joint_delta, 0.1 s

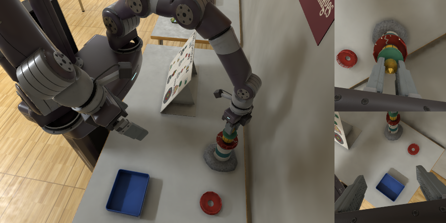R joints 22 -14 -2 148 39 46 73, 291 -172 500, 30 37 -88, 84 -54 5, 94. L joints -12 51 24 65 0 40 -20, 538 88 239, 0 0 -100, 53 85 0, 23. Torso joints 853. Base. Camera 501 -413 917, -26 56 -78, 92 39 -3

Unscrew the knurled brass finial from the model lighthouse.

L499501499498501503760494 B500500500
